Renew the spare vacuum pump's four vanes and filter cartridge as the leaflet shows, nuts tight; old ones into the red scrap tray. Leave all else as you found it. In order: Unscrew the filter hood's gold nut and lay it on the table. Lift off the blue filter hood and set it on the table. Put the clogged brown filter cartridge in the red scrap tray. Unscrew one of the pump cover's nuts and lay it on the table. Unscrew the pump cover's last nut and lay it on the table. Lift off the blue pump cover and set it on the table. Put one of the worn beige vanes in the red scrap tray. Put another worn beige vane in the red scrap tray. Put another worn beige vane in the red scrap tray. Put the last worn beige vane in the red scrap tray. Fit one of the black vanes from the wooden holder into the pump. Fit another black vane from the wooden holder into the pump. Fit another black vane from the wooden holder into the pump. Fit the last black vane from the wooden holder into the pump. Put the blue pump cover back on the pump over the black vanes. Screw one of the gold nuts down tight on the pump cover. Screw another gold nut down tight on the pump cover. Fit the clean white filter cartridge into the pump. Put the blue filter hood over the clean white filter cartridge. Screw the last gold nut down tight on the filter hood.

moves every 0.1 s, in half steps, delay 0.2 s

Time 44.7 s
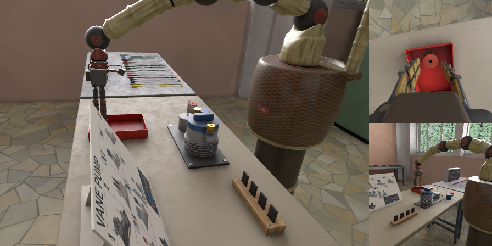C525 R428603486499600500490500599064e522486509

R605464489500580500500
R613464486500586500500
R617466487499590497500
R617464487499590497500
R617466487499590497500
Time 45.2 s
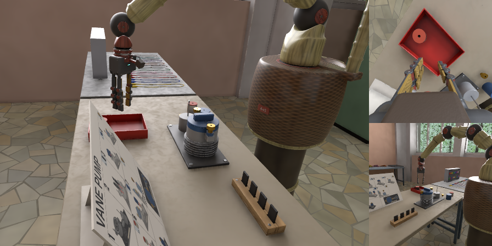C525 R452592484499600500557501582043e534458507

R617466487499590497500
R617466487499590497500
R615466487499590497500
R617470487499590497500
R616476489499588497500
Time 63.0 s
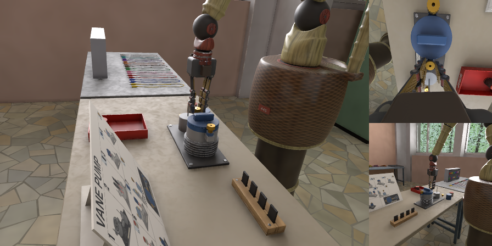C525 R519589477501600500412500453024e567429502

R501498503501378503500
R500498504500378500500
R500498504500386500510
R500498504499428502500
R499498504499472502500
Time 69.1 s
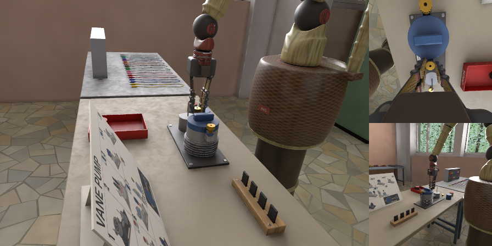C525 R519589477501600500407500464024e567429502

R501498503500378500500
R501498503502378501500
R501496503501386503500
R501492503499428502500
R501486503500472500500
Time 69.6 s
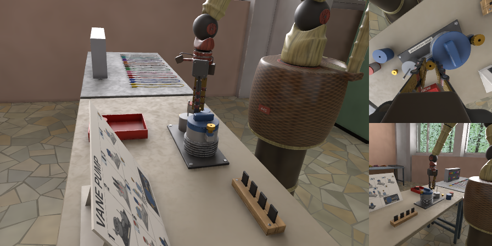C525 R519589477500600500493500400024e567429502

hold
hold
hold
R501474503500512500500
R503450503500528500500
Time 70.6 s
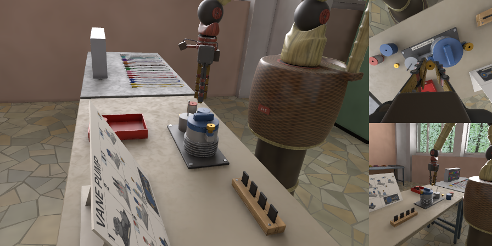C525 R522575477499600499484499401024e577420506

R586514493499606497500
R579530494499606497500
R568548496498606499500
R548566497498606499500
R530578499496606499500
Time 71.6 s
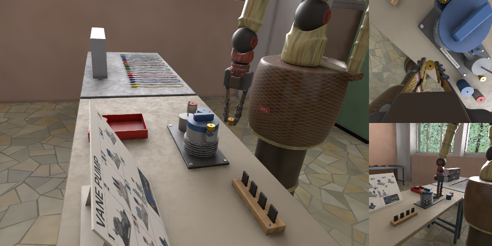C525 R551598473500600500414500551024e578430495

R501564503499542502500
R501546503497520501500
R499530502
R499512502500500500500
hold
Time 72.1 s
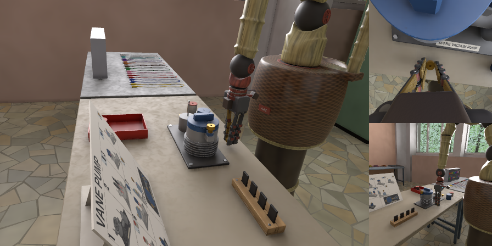C525 R553618474500600500455500589024e569445487

hold
hold
R501498503500500500519
hold
hold
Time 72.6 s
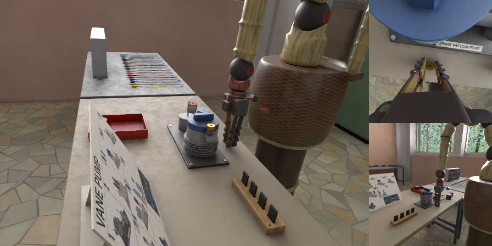C525 R553619473500600500455500590024e568447486

hold
hold
hold
hold
hold
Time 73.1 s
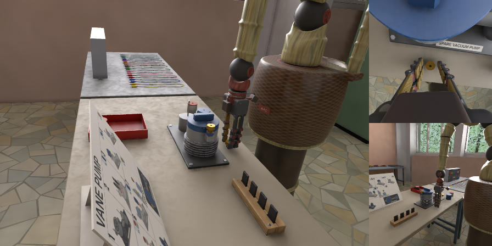C525 R553620473500600500456500590043e568447486

R501486503500504500500
R501464503500512500500
R499438502498536499500
R497418501498570499500
R496406499500596500500
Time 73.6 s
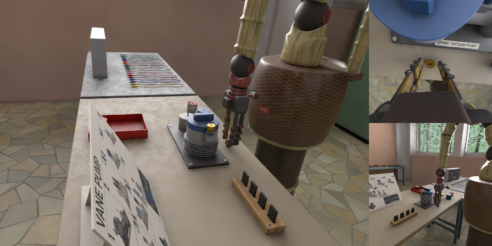C525 R553615473500600500462500592043e569444487

R497404497501604498500
R493406491501606498500
R490406487499606497500
R480416475498606499500
R465432458500606500500
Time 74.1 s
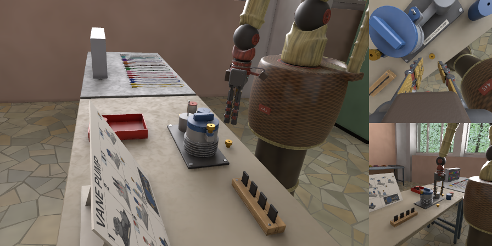C525 R551591472500600500547500588043e581426496

R452456443501606498500
R443480431499606497500
R442496428499606497500
R442498428498606499500
R450498435499596502500
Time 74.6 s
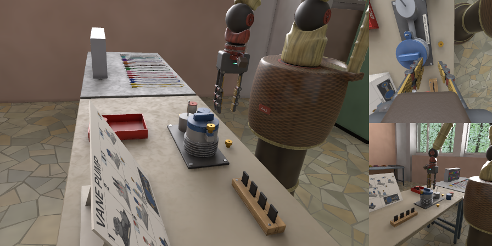C525 R540579458500600500599500511043e584420496

R460498448499578502500
R474498468497552501500
R487496489497524501500
hold
hold
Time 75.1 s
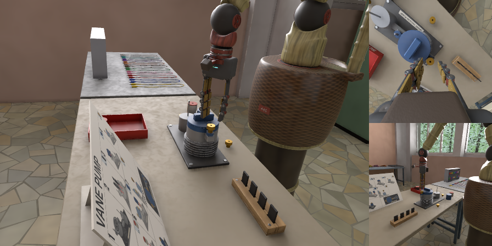C525 R529579443500600500583500445043e577427487

hold
hold
R501518503500502500500
R501536503500506500500
R501544503
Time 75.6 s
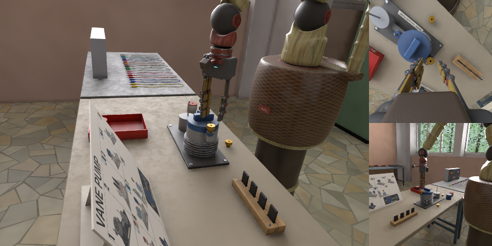C525 R529580443500600500583500444043e577427487

R499534502
R501520503
hold
hold
R502496505500500500460
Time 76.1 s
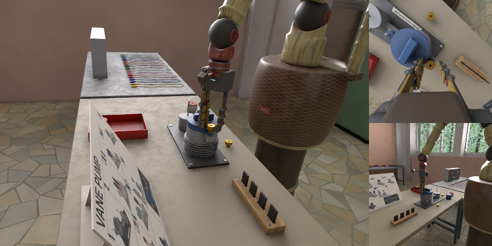C525 R529589443500600500581500442043e573432484

R500496504500500500460
R499496502500500500460
hold
R501498503
R503498503498500499462
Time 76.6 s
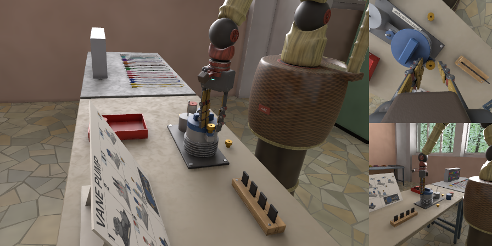C525 R529589443500600500581500442041e573432484

hold
R500496504
hold
hold
hold
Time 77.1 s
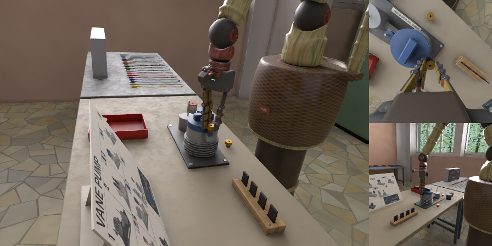C525 R529589443500600500581500442024e573432484

hold
R501496503502450501500
R501496503501400503500
R501496503499380502500
R501496503500378500500
R501496503502378501500
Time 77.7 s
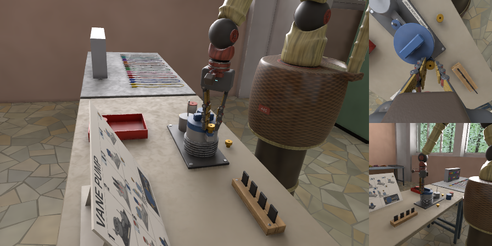C525 R529589443500600500596500474024e573432484

R501496503501378503500
R501496503500378500500
R499496502500376500500
R501496503500378500500
R501496503500378500500
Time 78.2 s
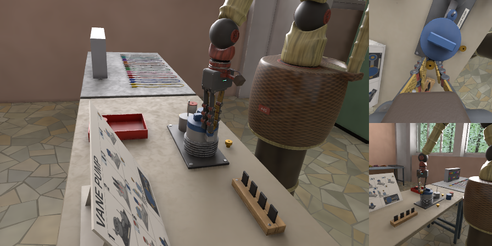C525 R529589444500600500566500575024e573432484

R501496503500378500500
R501496503502378501500
R502496501502378501500
R502496501502376501500
R502496501502376501500
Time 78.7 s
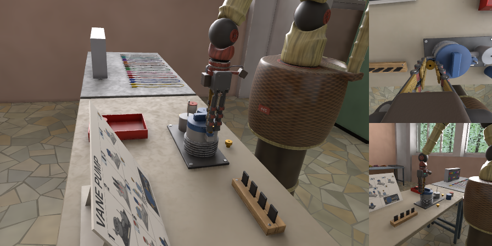C525 R529589444500600500461500592024e573432484

R501496503502378501500
R503498503500378500500
R503498503499378502500
R503498503499378502500
R503498503502378501500
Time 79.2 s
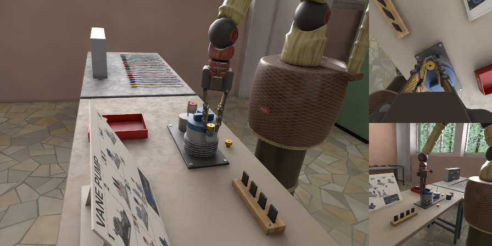C525 R529589443500600500400500504024e573432484

R503498503501376503500
R503498503499376502500
R503498503500378500500
R503498503500378500500
R502498505502378501500
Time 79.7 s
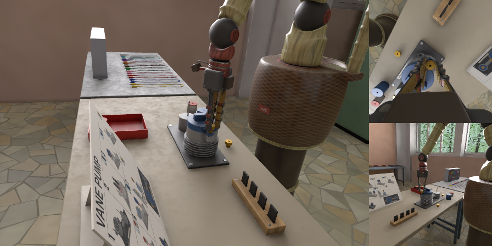C525 R529589443500600500454500411024e573432484

R502498505502388501510
R500498504500428500500
R500498504500470500500
hold
hold
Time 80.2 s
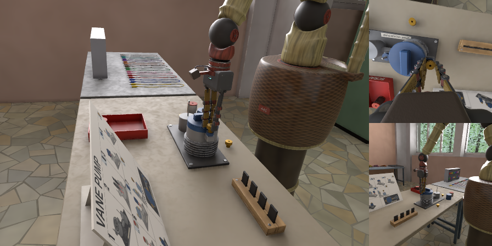C525 R529589443500600500544500410024e573432484

hold
hold
hold
hold
R501496503500550500500
R501496503500600500500
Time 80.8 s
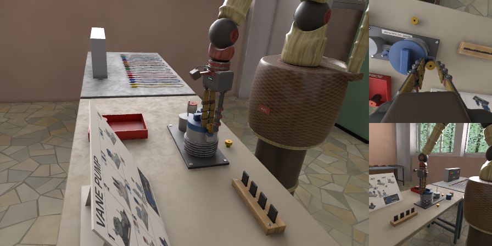C525 R529589444500600500550500413034e573432484

R501496503498622499500
R501496503498622499500
R501498503500622500500
R499498502500622500500
R499496502498624499500
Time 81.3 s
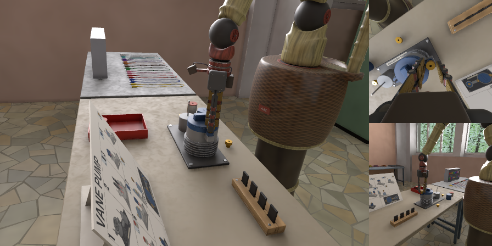C525 R529589444500600500472500404034e573432484

R501496503498624499500
R500496504500622500500
R500498504500622500500
R501496503498622499500
R501496503498622499500
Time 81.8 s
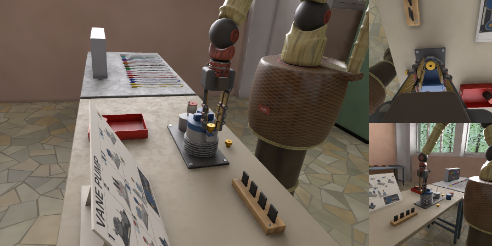C525 R529589444500600500401500484034e573432484

R501496503498622499500
R501498503500622500500
R501496503500622500500
R499496502498622499500
R501496503498622499500
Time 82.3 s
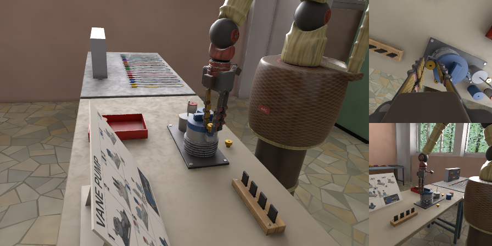C525 R529589443500600500434500575034e573432484

R500498504498622499500
R501496503498622499500
R501496503498614499466
R501496503500572500500
R501498503500528500500
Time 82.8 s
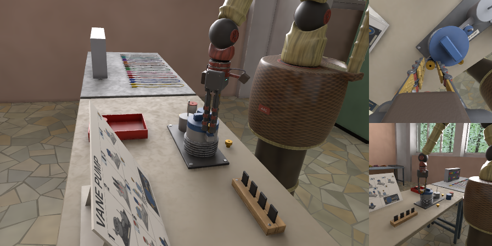C525 R529589443500600500549500587034e573432484

hold
hold
hold
hold
hold
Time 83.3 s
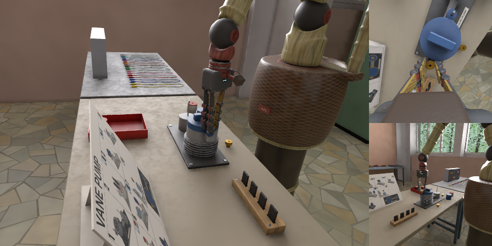C525 R529589443500600500575500566025e573432484

R499496502500450500500
R499496502500400500500
R499496502500380500500
R499496502500378500500
R499496502501376503500
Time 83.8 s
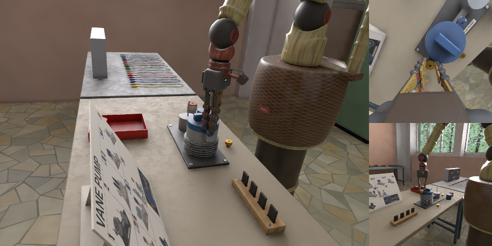C525 R529589443500600500547500588024e573433484

R499496502501376503500
R499496502500378500500
R501496503500378500500
R502496501502378501500
R502496501502378501500
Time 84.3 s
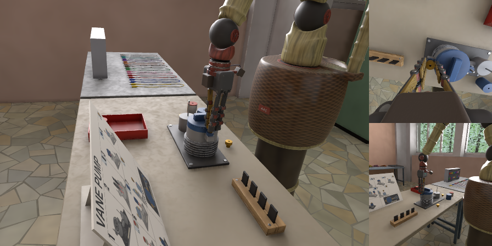C525 R529589444500600500441500581024e573432484

R502496501501378503500
R502496501499376502500
R504496501500376500500
R503496503500378500500
R503498503500378500500
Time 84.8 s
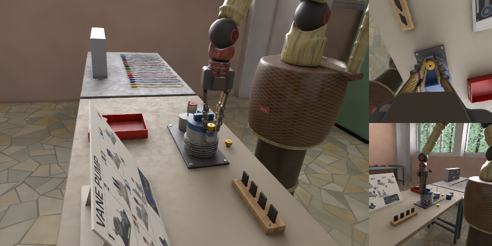C525 R529589444500600500402500481024e573432484

R503498503500378500500
R503498503499378502500
R503498503501378503500
R503498503502378501500
R503498503500386500510
